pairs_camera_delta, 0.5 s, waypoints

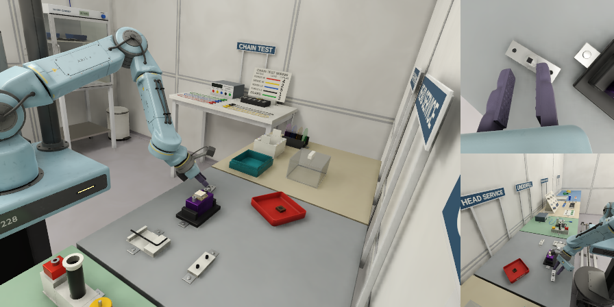R -87 97 912, 56 65 50, 30 41 -86, 26. Camera 498, 10 -91 -39

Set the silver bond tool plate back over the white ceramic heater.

position x=+17 y=+18 z=+14 rotation rx=+0.0 ry=-0.1 rz=-0.1
